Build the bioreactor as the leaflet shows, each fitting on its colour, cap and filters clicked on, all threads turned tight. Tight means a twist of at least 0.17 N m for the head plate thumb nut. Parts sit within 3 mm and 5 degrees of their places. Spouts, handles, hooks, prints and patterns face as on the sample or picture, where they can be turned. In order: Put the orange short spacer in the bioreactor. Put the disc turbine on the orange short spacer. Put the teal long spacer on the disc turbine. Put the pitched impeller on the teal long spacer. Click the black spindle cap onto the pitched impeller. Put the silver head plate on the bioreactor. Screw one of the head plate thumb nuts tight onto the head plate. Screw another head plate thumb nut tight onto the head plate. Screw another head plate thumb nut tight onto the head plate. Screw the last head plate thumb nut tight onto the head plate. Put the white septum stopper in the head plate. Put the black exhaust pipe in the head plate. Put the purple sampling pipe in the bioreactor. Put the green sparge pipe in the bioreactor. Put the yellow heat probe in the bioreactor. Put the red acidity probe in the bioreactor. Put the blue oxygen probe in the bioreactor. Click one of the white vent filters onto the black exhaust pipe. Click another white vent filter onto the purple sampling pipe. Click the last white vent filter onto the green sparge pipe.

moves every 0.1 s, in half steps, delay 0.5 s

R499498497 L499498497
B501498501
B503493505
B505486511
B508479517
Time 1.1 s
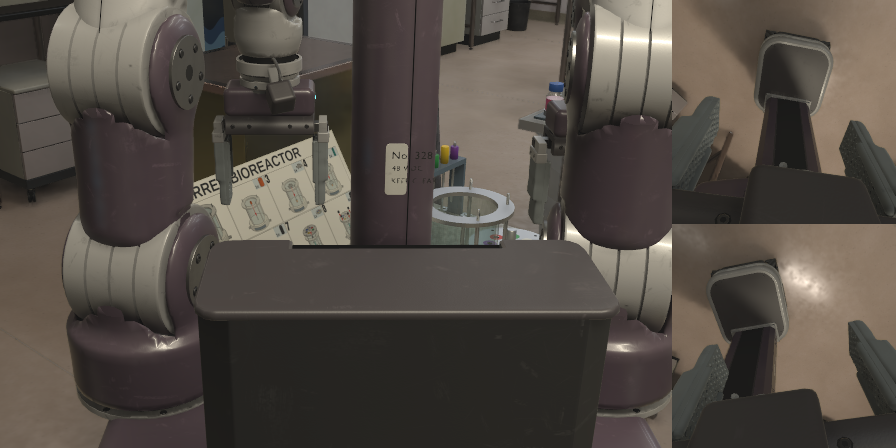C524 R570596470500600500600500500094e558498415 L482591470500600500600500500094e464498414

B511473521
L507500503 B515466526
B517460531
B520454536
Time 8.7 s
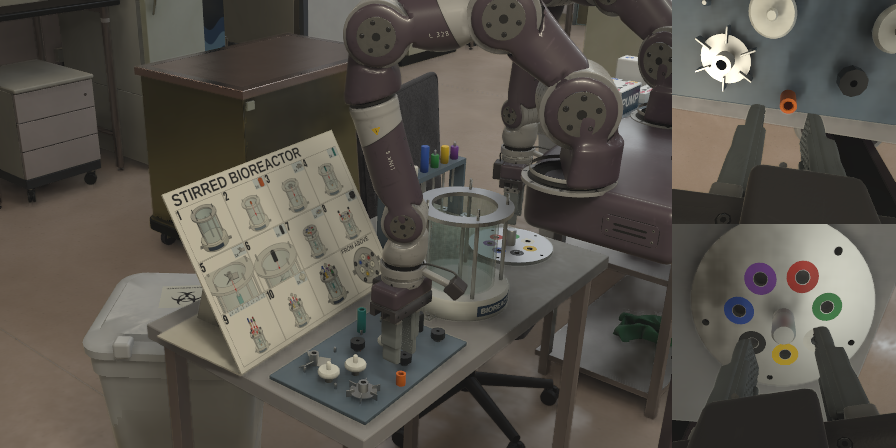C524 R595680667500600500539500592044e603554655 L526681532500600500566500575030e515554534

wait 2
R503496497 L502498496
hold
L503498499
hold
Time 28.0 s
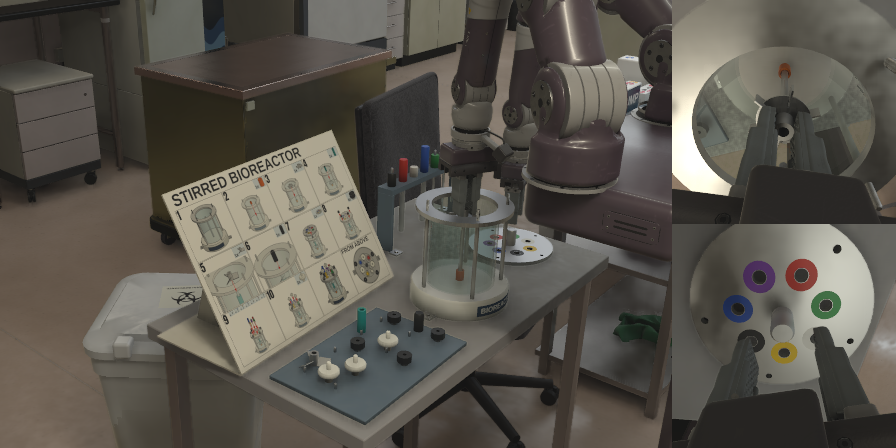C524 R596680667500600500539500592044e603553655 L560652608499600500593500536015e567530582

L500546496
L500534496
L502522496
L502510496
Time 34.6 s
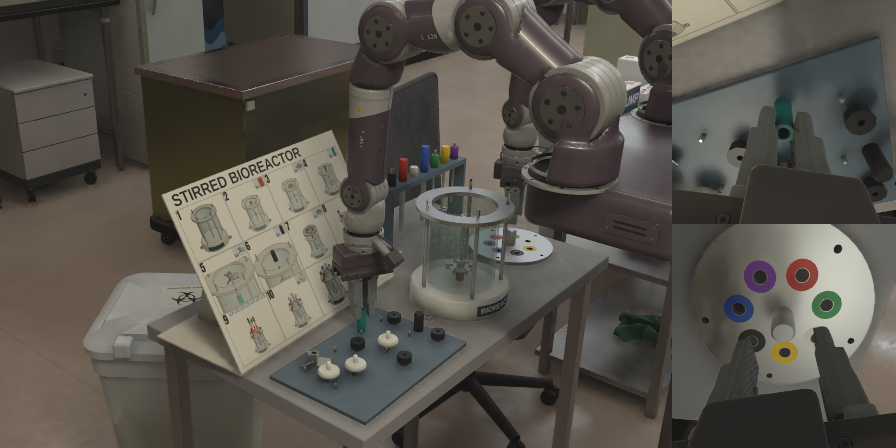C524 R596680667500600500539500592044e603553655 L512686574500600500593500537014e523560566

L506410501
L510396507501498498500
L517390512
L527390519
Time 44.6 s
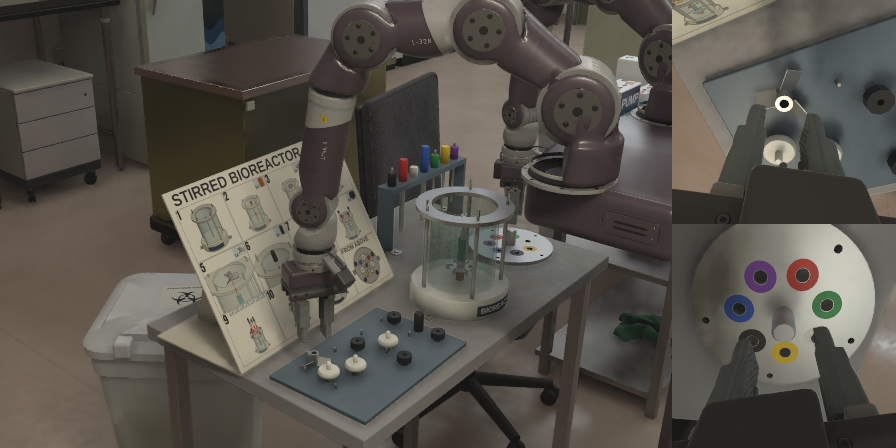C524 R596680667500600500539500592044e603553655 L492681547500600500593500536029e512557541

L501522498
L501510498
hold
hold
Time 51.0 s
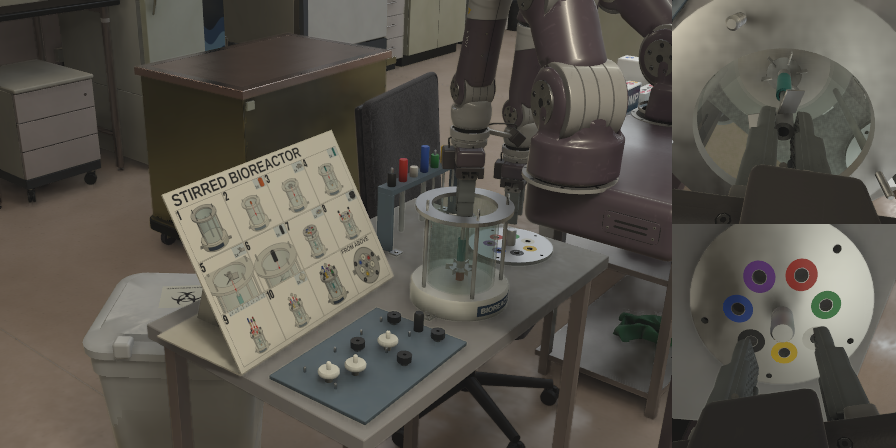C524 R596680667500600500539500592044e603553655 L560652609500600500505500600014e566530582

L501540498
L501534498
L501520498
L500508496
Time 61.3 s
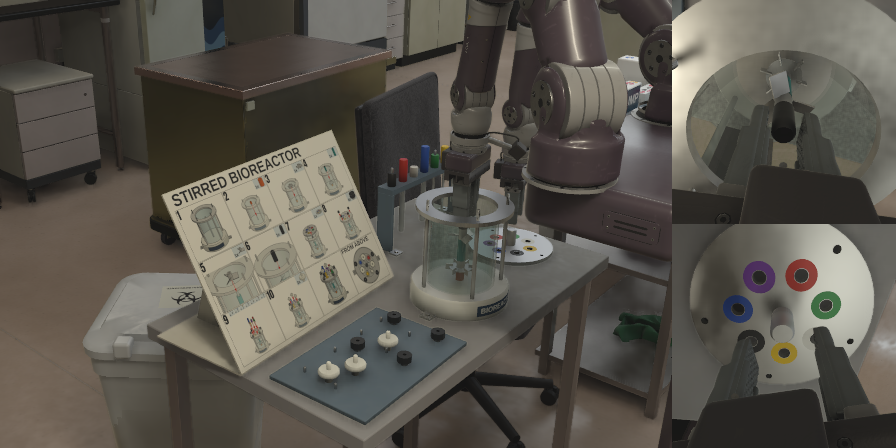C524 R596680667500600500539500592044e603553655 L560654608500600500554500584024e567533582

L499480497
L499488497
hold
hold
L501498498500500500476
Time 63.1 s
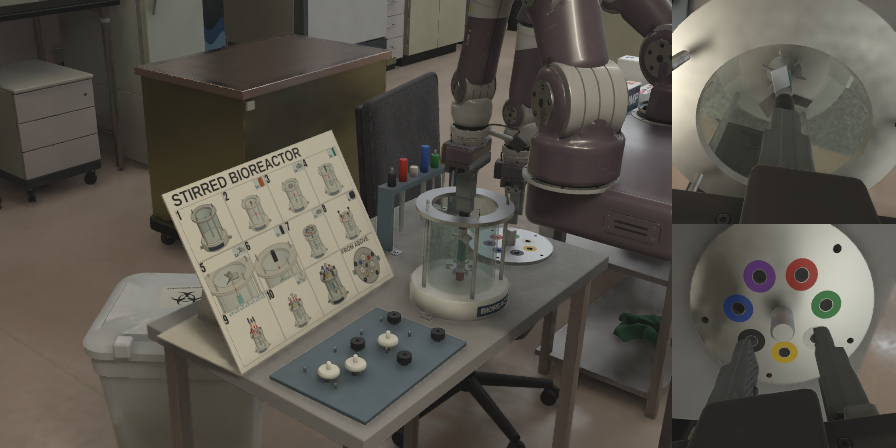C524 R596680667500600500539500592044e603553655 L560651608500600500554500584000e567530580

R500512500 L502520490
R500528500 L502504490
R500544500 L501472489498504499500
R501550498 L500436487498510499530
R502542495 L494408484500518500500
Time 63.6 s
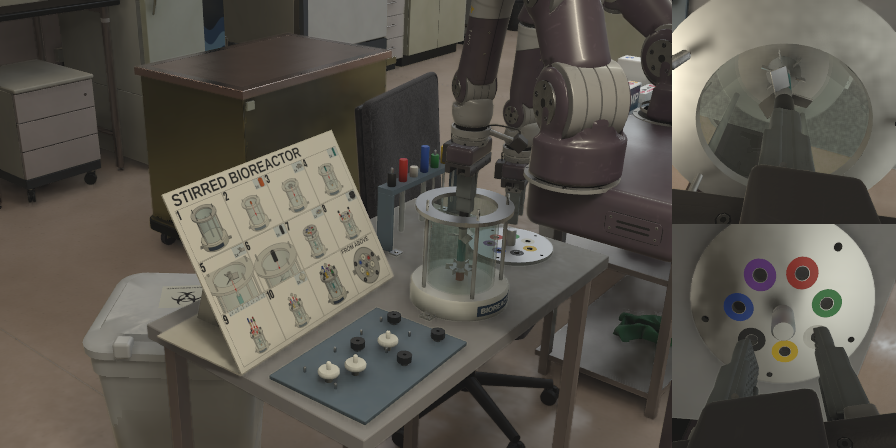C524 R596680667500600500539500592044e603554655 L560651608499600501554499584000e567530580

R501528494502500501460 L489402475500524500500
R499512497502500501460 L479404464500530500500
R498502499500500500476 L469412453500532500500
R500502500 L459426440497534501500
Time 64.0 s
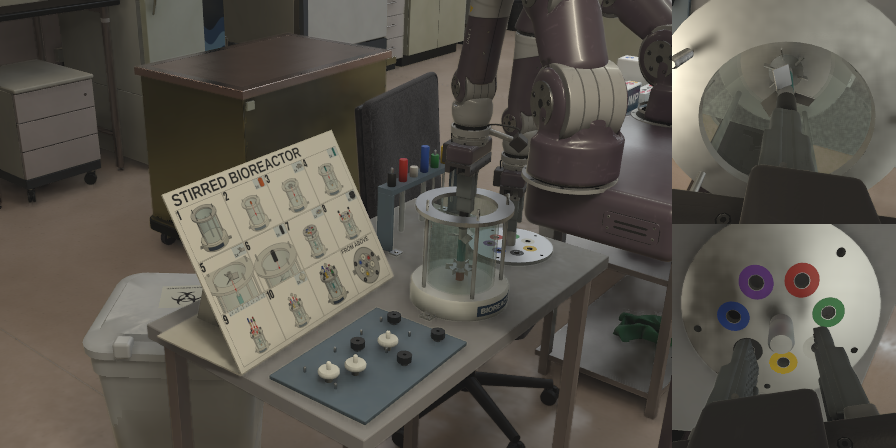C524 R596686667500600499539500592044e603559656 L560649608500600500555500583000e567529579

L453440430497536501500
L449454424497534501500
L447466419497532501500
L447478419499528502500
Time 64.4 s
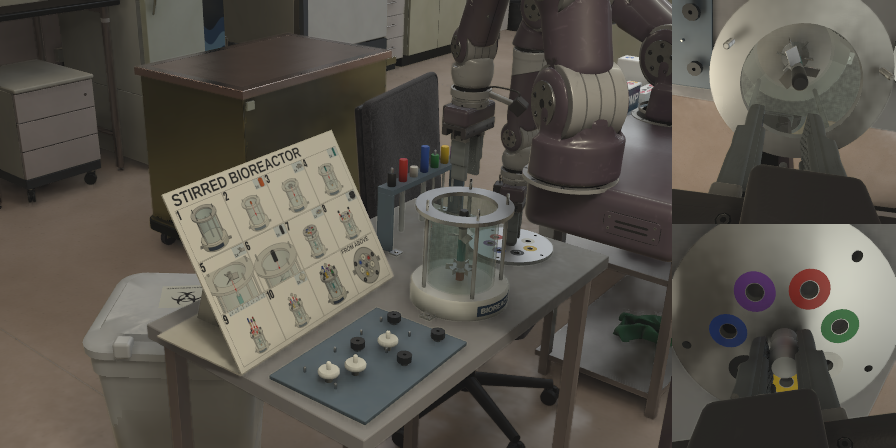C524 R596692667500600500539500592021e602565657 L558630603500600501568499573030e568515566

L451486425499522502500
L460492438497514501500
L471496454497508501500
L482498472
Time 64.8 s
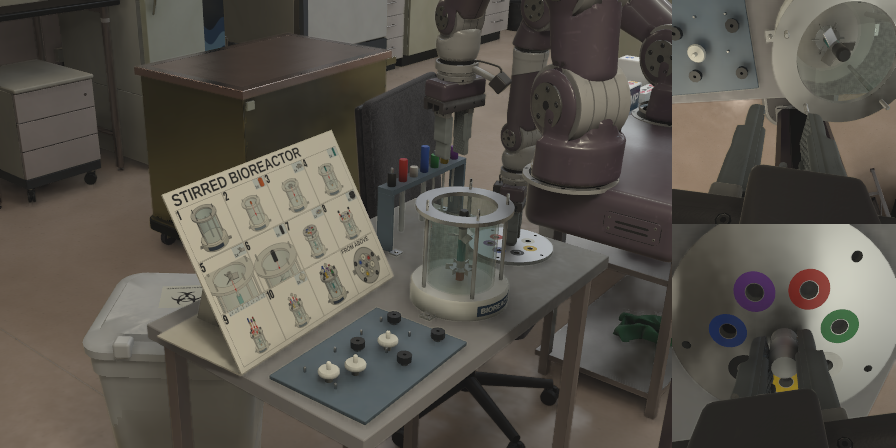C524 R596692667500600500539500592021e602565657 L548617590500600501584499555030e568506550

L490500484
hold
hold
L501498498
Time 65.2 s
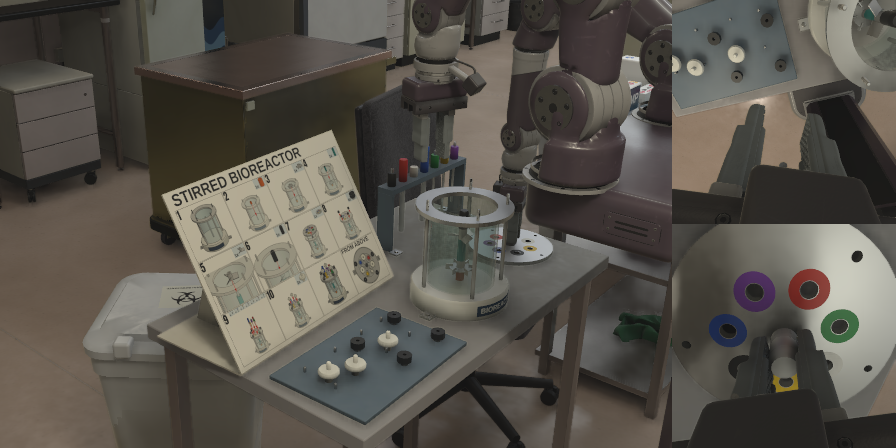C524 R596692667501600500539500592021e602565657 L539614575501600501591499541030e567503541

hold
hold
hold
hold
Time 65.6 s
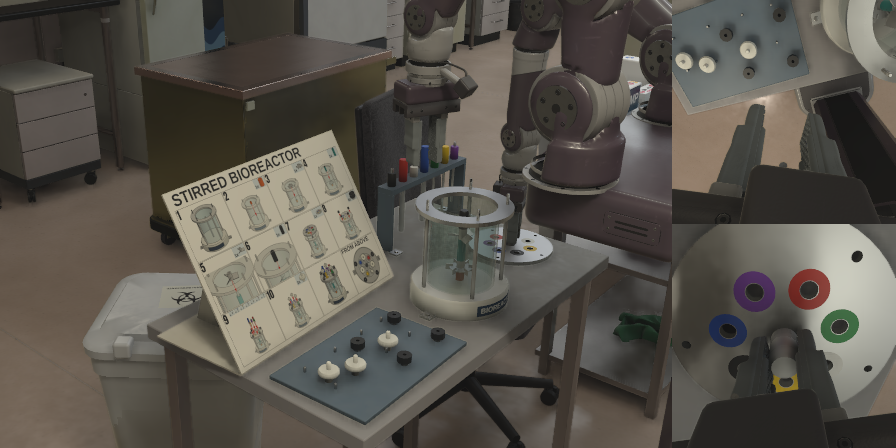C524 R596692667500600500539500592021e602565657 L536614571500600501592499540030e566503539

hold
L502500501
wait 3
R500488500
R500470500
R498434499
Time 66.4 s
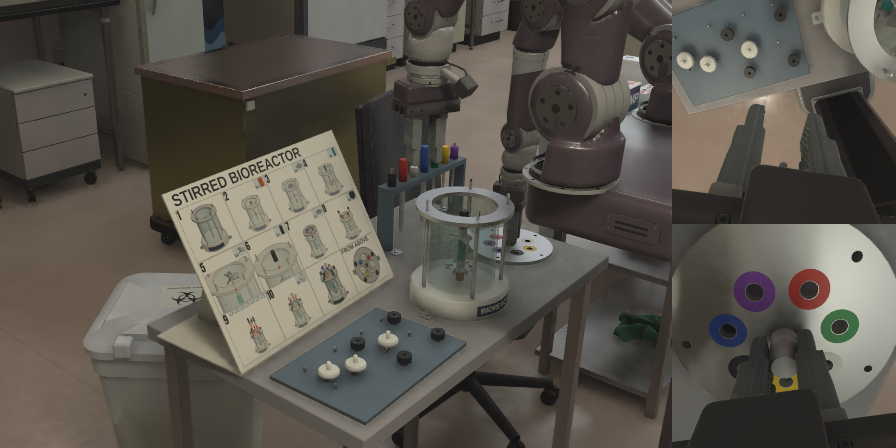C524 R596692667500600500539500592021e602565657 L536614571500600500592500540030e566503539

R498400495502502501500
R497374488502506501500
R494372484500510500500
R489376482500514500500
R486386474500518500500
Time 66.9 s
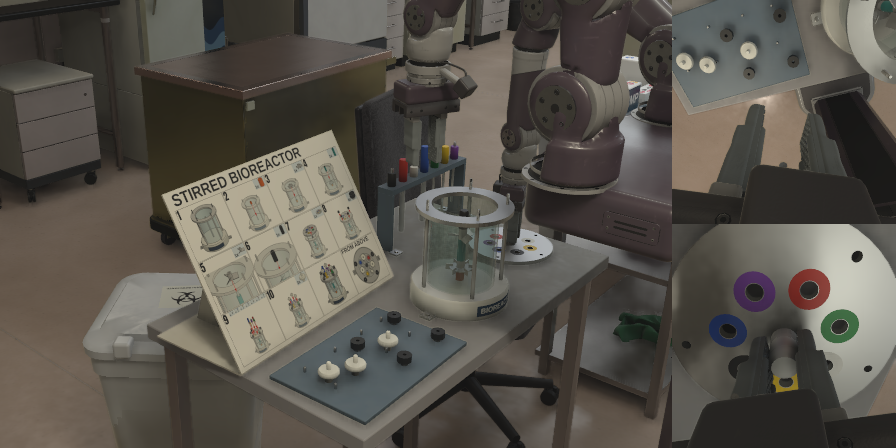C524 R596691667501600499539501592021e602564657 L536614572500600500592500540030e566503539

R480388467502520501500
R474392455502522501500
R467400443502524501500
R460410433499524502500
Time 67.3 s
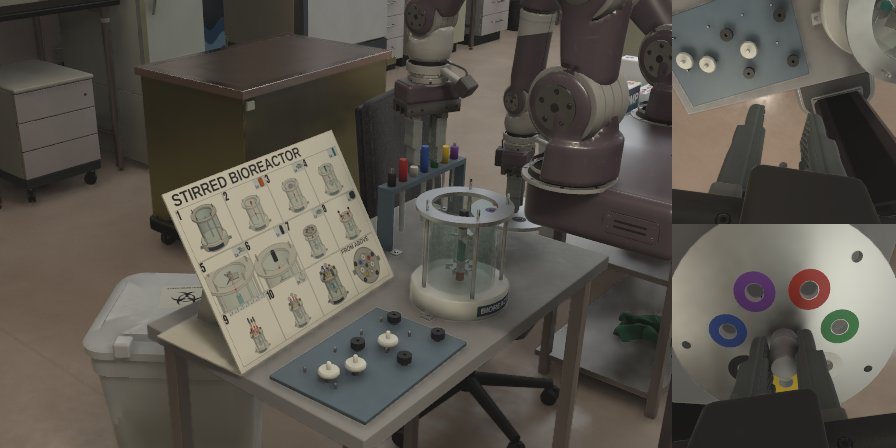C524 R595669665500600500543500590021e604543651 L536614571500600500592500540030e566503539

R456426423499526502500
R450440416500526500500
R447456410500524500500
R442468405502522501500
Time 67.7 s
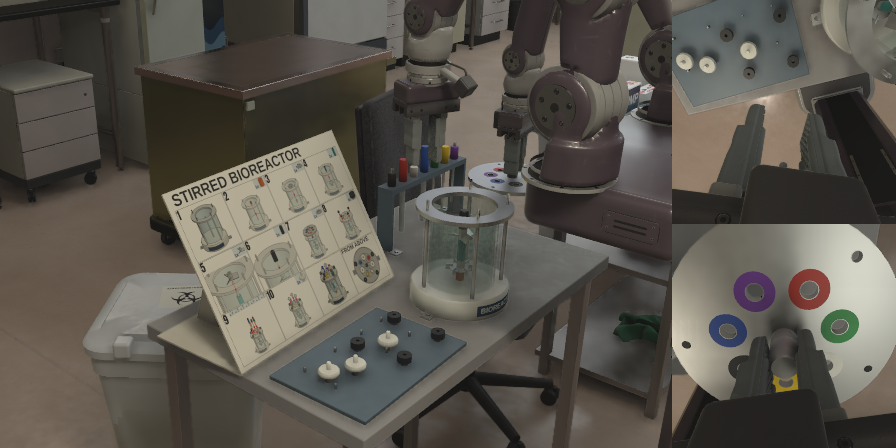C524 R591648659500600500556500583021e607525638 L536614572500600500592500540030e566503539

R443480404502522501500
R443486404499520502500
R445488409499516502500
R449488415499514502500
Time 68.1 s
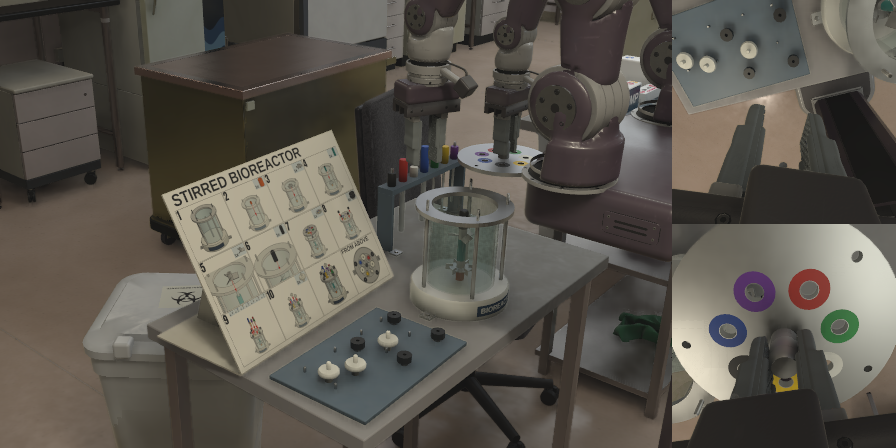C524 R582634644500600499571500571021e607514623 L536614572500600500592500540030e566503539

R458494433501510503500
R472500450
R486498474500502500500
R496496489
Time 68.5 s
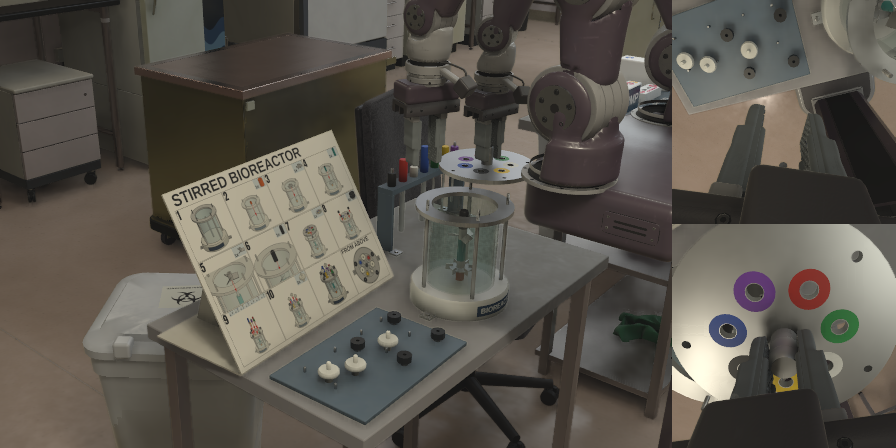C524 R570632625500600500581500558021e602513611 L536614571500600500592500540030e566503539

R498492499
hold
hold
hold
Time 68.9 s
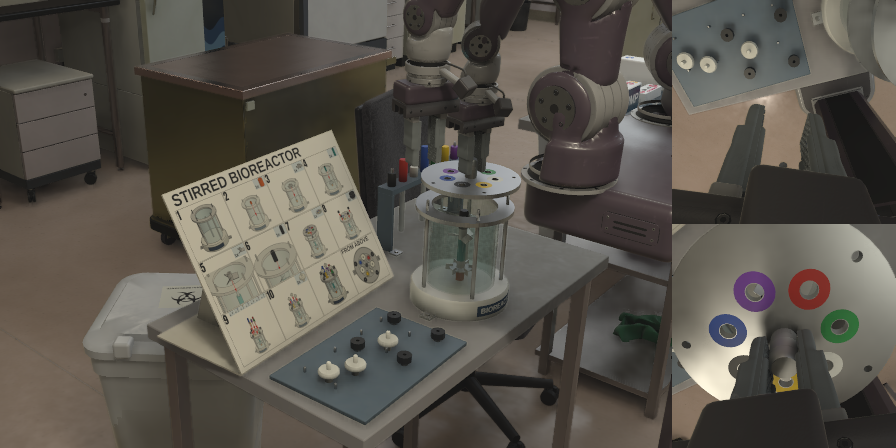C524 R561633610500600500586500552021e597515603 L536614571500600500592500540030e566503539

R500500500
R499510502501498503500
R499512502
R499506502500498500500
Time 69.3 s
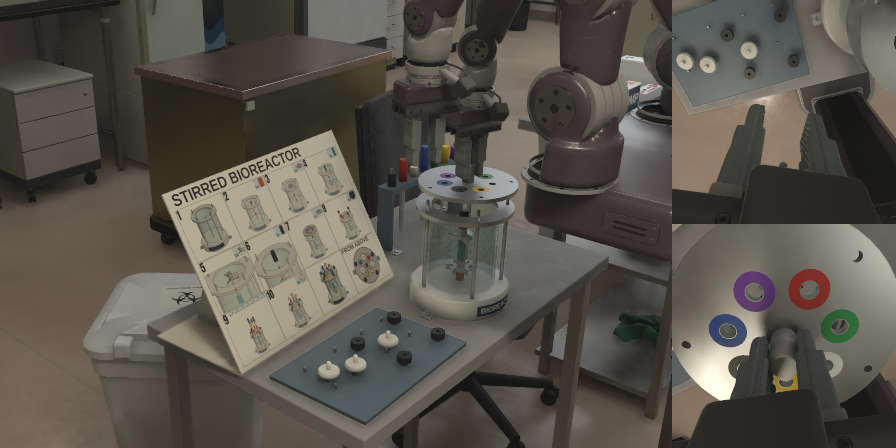C524 R560634609500600500586500551021e595516603 L536614571500600500592500540030e566503539

R502504501
R503504499
hold
hold
hold
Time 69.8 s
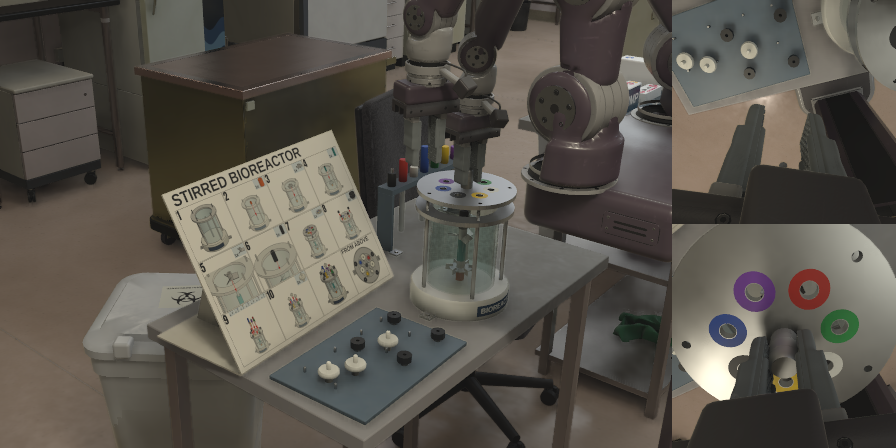C524 R560637610499600500585501552021e593518603 L536614571500600500592500540030e566503539

hold
R503496499
R503502499
R503506499
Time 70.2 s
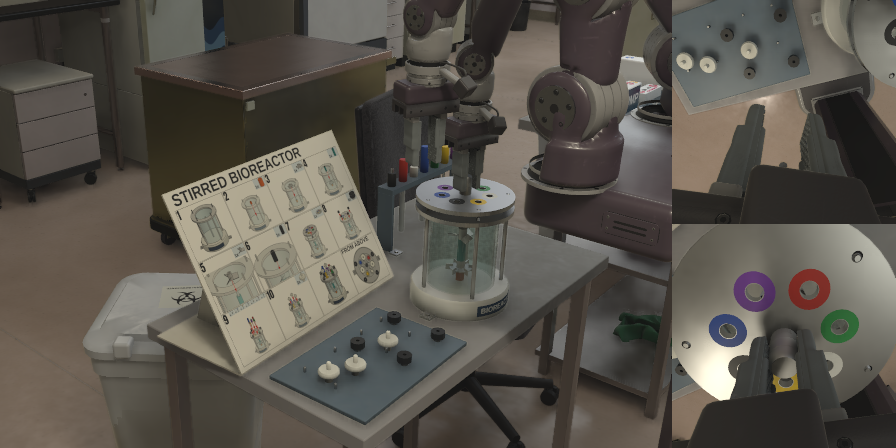C524 R559640610500600500585500552021e591520604 L536614571500600500592500540030e566503539

R503506499
hold
R501494498
hold
hold
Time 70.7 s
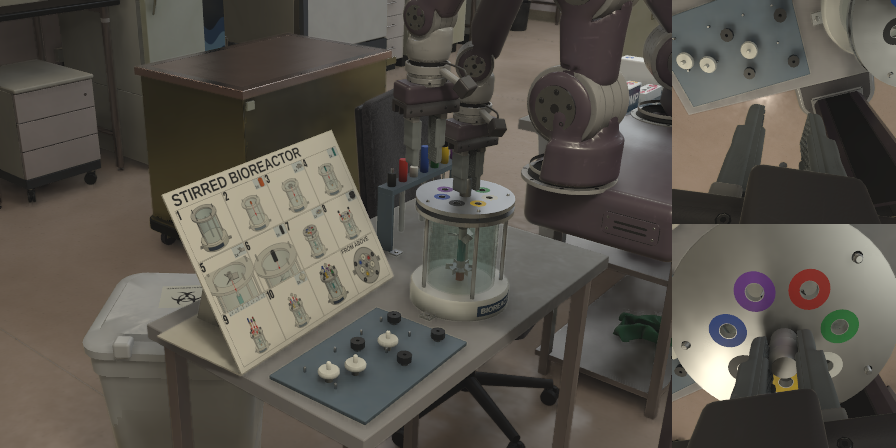C524 R559641610500600500585500552021e590521604 L536614571500600500592500540030e566503539

hold
R502502501500500500510
R502502501500500500509
R504502500
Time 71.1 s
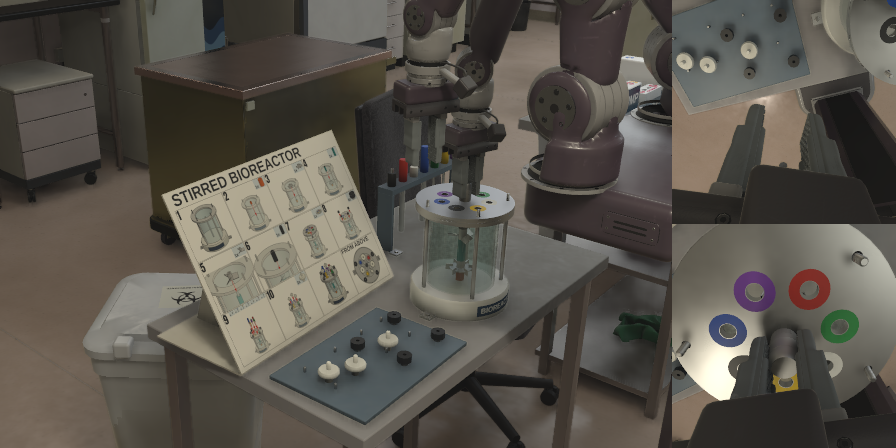C524 R559643610500600500585500552021e589522604 L536614571500600500592500540030e566503539

hold
L503498499
hold
hold
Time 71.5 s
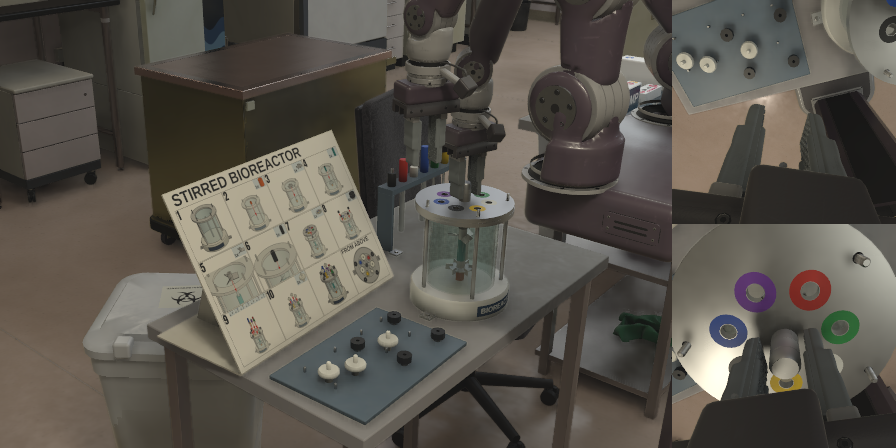C524 R559644610500600500585500553031e589523604 L536614571500600500592500540030e566503539

R503486499 L514502493500496500508
R503472499 L523512488500488500500
R504458500 L532538484500472500500
R508452506 L534566483500454500500
R518460528500498500500 L528586486500438500500
R529472553500496500500 L520596489500426500500
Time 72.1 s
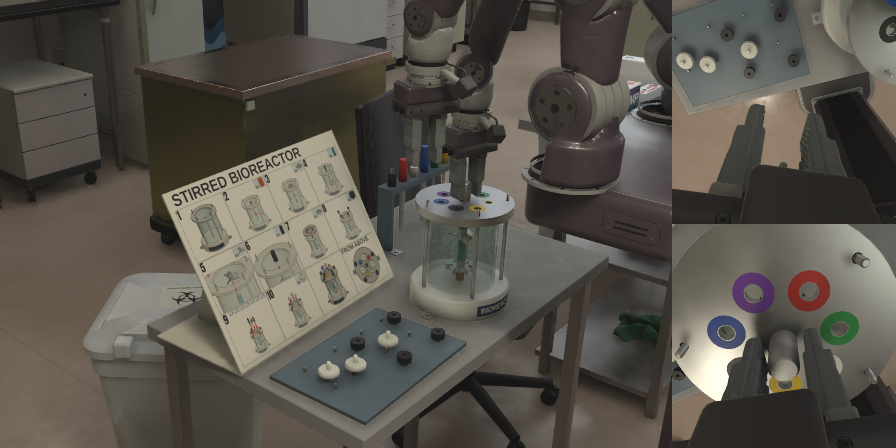C524 R559644610500600500585500553030e589523604 L536614571500600500592500540030e566503539

R540486575500492500500 L514602493500418500500
R547494590500490500500 L513602495502414501500
R554500595501488498500 L511602496502414501500
R554500595503486499500e514500533 L506602496502420501500e476596533
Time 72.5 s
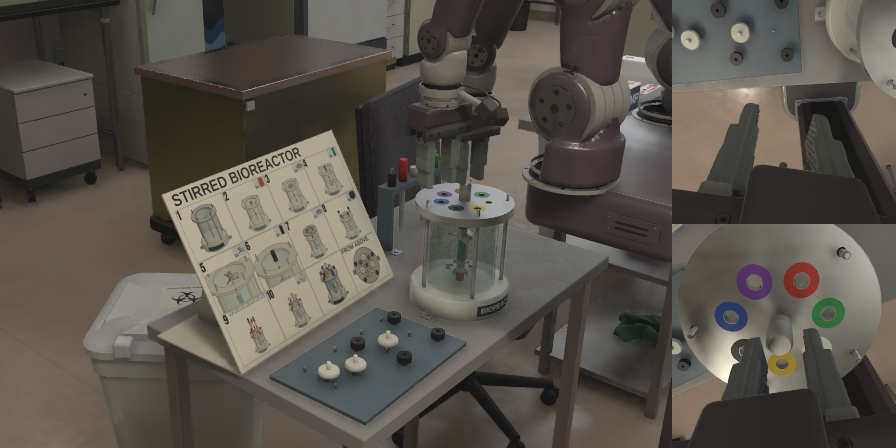C524 R560635611500600500585500553030e594518604 L542625568500600500579500561038e565505542

R554500593503486499500e525498555 L504602495502430501500e497602507
R554498593502486501500 L503600497502444501500
R554498595502486501500 L503592497502466501500
R551500596503484499500 L503580499
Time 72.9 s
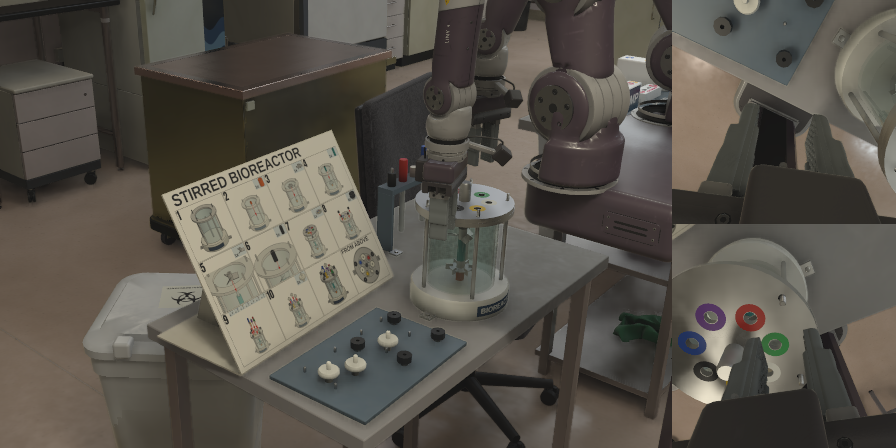C524 R568633627499600499582501558030e600514612 L545646567501600500532500595038e554518555

R551504596502486496500 L502558501502498501500
R552508594501486498500 L500538500
R550514589503488499500 L501522498
R546520578503492499500 L501510498
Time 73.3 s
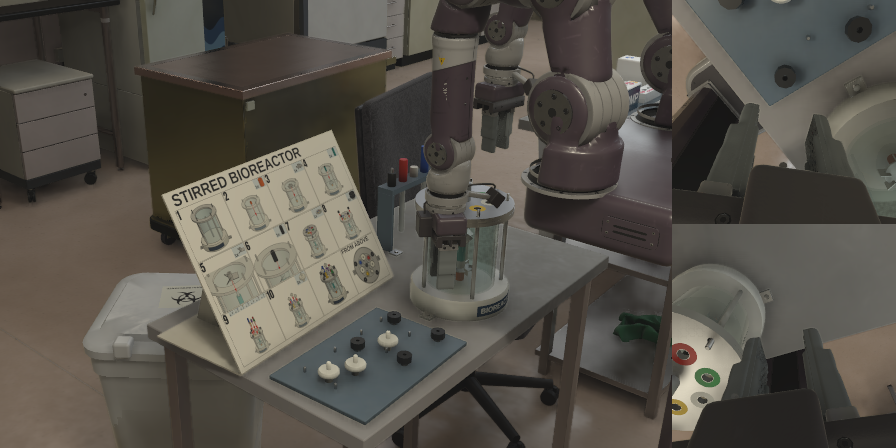C524 R579633646499600499575502566030e606514623 L545668566500600500486501599038e551539560

R533528557503496499500 L500502500
R521532536503498499500
R510526518503498499500
R504514506 L499500497
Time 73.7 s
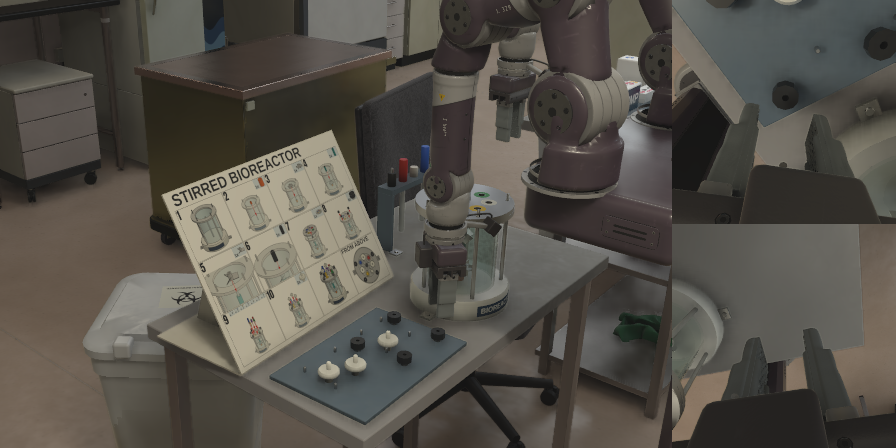C524 R590634666499600499568502573030e612517634 L546680566500600500483500599038e552553559

hold
hold
hold
hold
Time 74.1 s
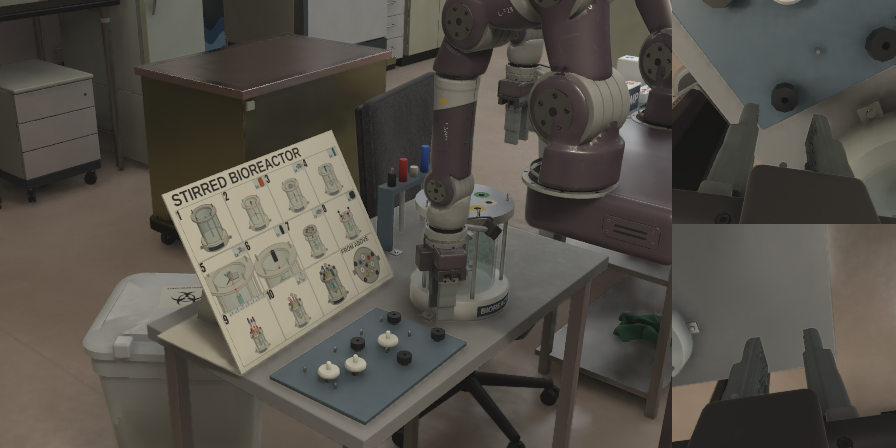C524 R596640677499600499566501575030e614522643 L546681566500600500483500599038e552554558

L500510500
L498524499
L499538497
L499544497
L501538498
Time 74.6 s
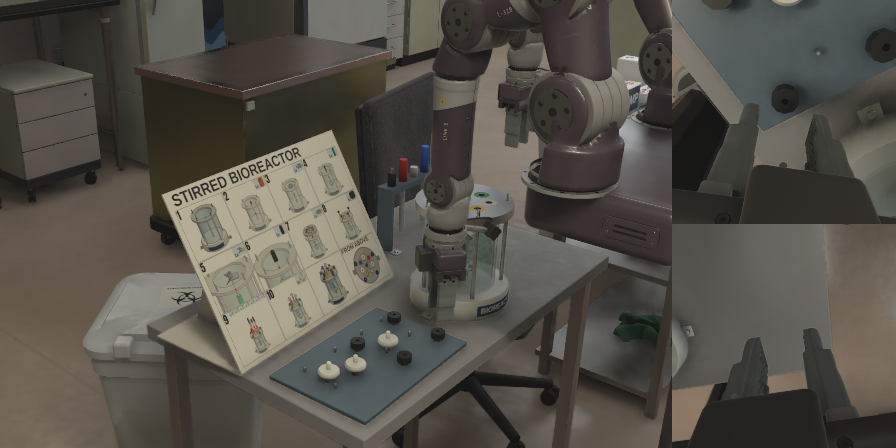C524 R596641677500600500566500575030e614524645 L546681566500600500483500599038e552554558

L501524498
L501510498
hold
hold
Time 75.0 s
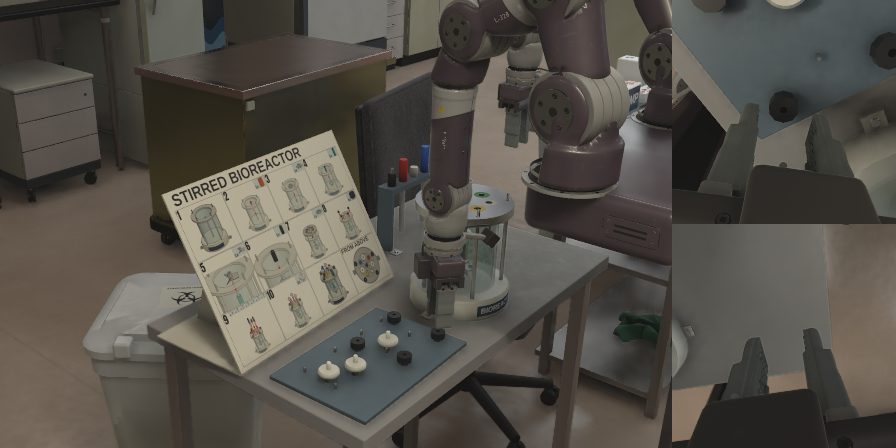C524 R596641677500600500566500575030e614524645 L545686566500600500483500599038e551559558

L501498498500500500462
hold
hold
hold
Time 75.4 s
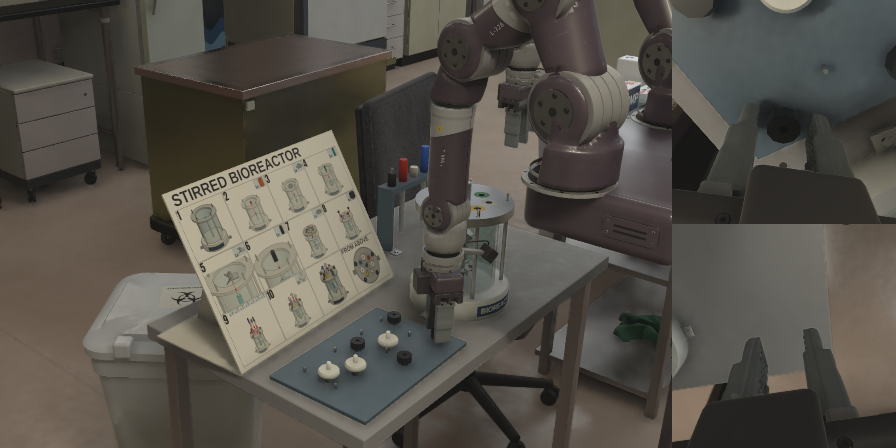C524 R596641677500600500566500575030e614524645 L545692566500600500483500599038e551565558

hold
hold
L500486500
L500468500
